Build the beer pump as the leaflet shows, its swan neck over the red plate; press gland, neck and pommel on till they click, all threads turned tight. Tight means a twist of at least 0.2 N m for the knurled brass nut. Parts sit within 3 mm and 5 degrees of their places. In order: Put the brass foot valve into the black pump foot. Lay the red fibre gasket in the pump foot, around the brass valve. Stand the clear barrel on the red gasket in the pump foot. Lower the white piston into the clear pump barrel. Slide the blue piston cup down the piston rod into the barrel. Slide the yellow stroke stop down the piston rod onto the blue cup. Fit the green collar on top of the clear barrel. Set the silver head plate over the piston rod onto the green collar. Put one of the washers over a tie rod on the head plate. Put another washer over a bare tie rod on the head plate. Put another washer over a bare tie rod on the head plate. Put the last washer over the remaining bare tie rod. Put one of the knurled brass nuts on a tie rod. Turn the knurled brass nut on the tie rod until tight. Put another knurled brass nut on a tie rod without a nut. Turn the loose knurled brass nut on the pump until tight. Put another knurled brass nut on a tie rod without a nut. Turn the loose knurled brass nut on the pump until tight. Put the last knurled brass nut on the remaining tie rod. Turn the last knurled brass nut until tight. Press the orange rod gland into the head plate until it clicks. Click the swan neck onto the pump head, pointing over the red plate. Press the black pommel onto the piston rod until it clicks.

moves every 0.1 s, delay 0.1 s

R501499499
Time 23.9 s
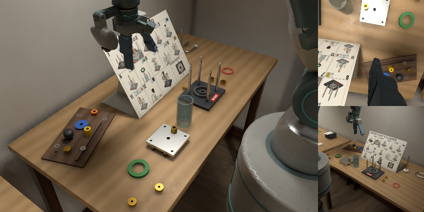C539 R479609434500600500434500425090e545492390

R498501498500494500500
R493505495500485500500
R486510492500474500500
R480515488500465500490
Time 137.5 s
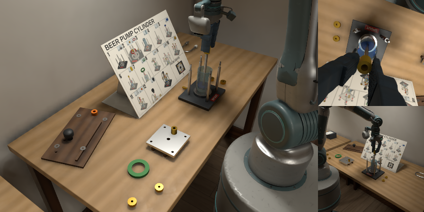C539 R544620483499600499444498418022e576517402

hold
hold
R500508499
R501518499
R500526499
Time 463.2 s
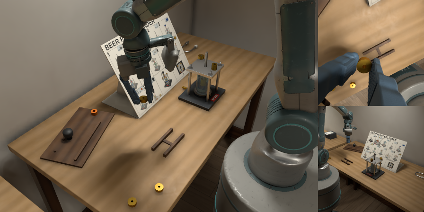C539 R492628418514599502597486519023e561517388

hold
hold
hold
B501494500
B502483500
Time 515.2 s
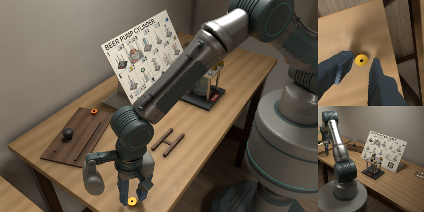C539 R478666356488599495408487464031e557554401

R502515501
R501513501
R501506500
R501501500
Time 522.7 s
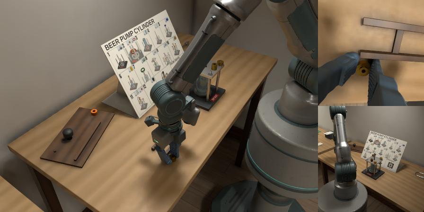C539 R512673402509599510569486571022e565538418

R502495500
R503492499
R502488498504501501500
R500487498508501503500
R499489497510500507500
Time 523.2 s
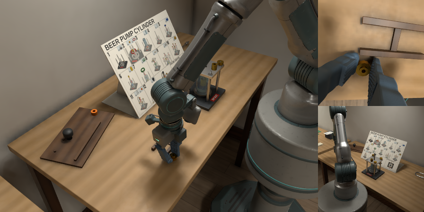C539 R513670401508599514570484570022e568537416

R499491496510500509500
R499492493511500511500
R498493492511500511500
R497493491512500512500
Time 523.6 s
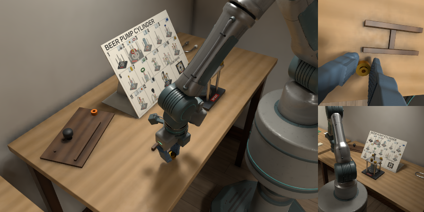C539 R512667399495596528572484567022e572536410

R496494491512500512500
R496495490512499512500
R496497489512499512500
R495497489513500513500
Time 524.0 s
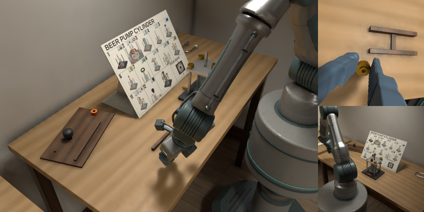C539 R510665395480587544575485565022e574538402

R494497489513500513500
R494497490513500513500
R495497490513500513500
R495497490512500513500
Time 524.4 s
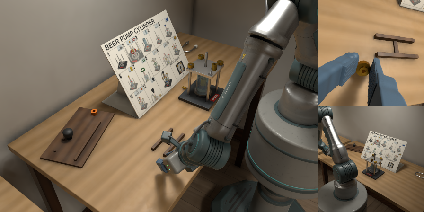C539 R507664390465573559578487562022e574545391

R495497490512499513500
R496497492512499513500
R496498493512500513500
R496500495512500512500
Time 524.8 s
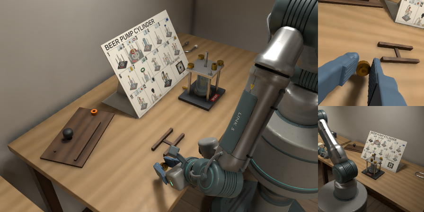C539 R505664386453554570579492560022e573554381

R496502496512500511500
R498503497511500511500
R499504499511500511500
R500503501510500510500
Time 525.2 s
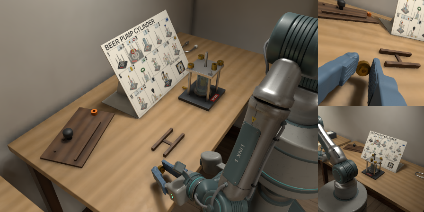C539 R503665385447536577581494559022e571562375

R500502501509500509500
R500500501506499505500
hold
R501498501500500500500
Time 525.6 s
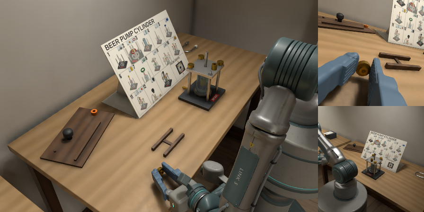C539 R503666384443519580581497558022e569571370

hold
hold
R501501501
R501503501
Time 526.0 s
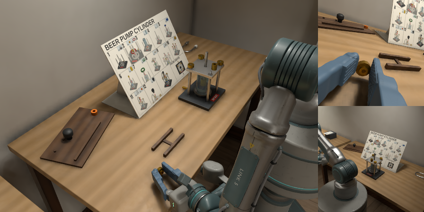C539 R503666385443519580581497558022e569572370

R500504501
R500503500
R501503500
R501503500
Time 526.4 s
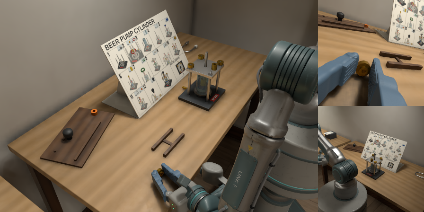C539 R502668385443519580581497558022e569573369

R501503500
R501503501
R501499501
hold
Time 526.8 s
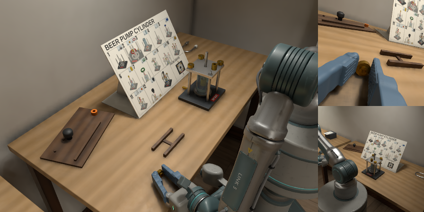C539 R503669385443519580581498559022e569574369

R500498501
hold
hold
hold
R501499500500500500512
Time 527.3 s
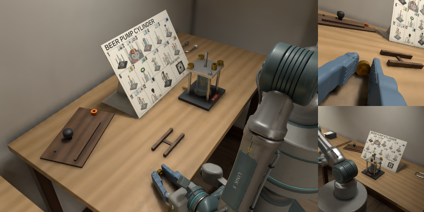C539 R502669385443519580581497558022e569574369

hold
R501498500
hold
R502498501
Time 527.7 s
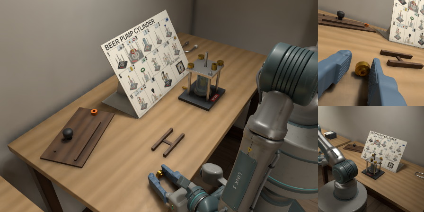C539 R502669385443520580581497558034e569573369

R503498502
R503497502
hold
hold
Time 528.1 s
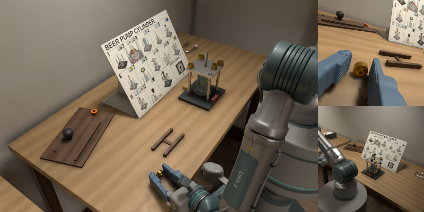C539 R503668385443519580581497558034e569573369

R501499501
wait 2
R500495501497497498500
R499492502493495495500
R499490503491495493500
R499492503490497491500
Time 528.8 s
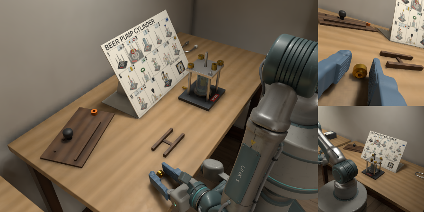C539 R503666386441527576578497562034e571565373

R498492502489498490500
R498492502488499489500
R498492503488499489500
R498493503488499489500
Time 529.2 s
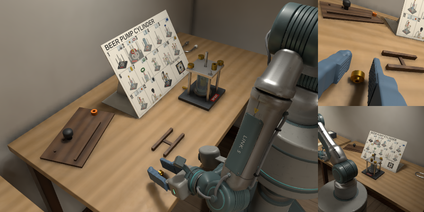C539 R502664387444547568576495565034e573553382

R498494503488499489500
R498496502487499489500
R496498500487499489500
R495499499487499489497
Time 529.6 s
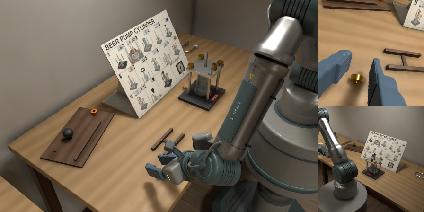C539 R500662387452566557574495567034e574544392

R495500498487499489500
R496500498487499489500
R496501497487499489500
R496501497487499490500
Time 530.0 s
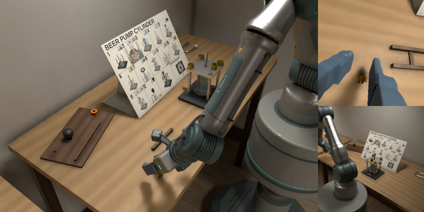C539 R498663387463583543572496570031e573540400

R497502497488499490500
R498503497488499490500
R498504497488499491500
R498503498488500491500
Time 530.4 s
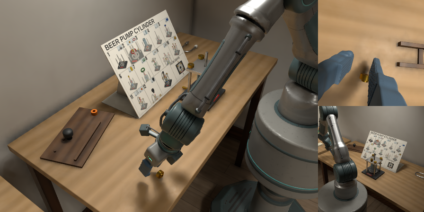C539 R496664385476593527570497571031e570539406

R500503499489500491500
R501503500490499492500
R501502499493499496500
R501500500497500499500
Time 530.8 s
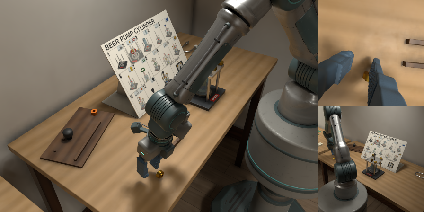C539 R495666385487598513569500572031e567540410

hold
hold
R502500499
R503502498
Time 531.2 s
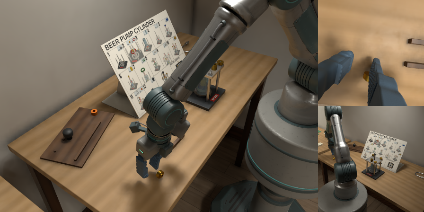C539 R495666385487599511570501572031e567540410

R504502497
R505500497
R505498497
R505497496
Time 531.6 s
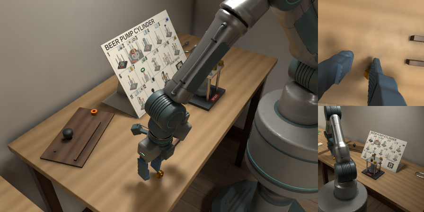C539 R497667383487599512570500572031e567540409

R505497496
R505498496
R504498497
R504497498
